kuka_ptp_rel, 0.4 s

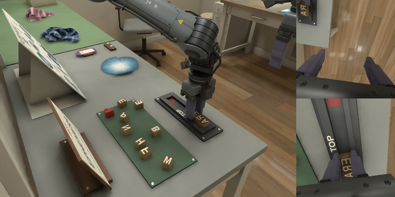R joints 24 40 -64 88 -60 -44 114, 335 -233 834, -1 -1 -100, 0 100 -1, 27. L joints 20 -10 -38 83 19 -106 21, 461 -38 1025, 0 0 -100, 0 100 0, 94. Torso joints 711. Camera 738 -671 1305, -68 44 -58, 55 84 0

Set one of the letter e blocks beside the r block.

R: PTP_REL {A1 -0.11, A2 0.11, A3 -0.03, A4 -0.11, A5 0.59, A6 0.34, A7 -0.54}
R: GRIP(36.7)
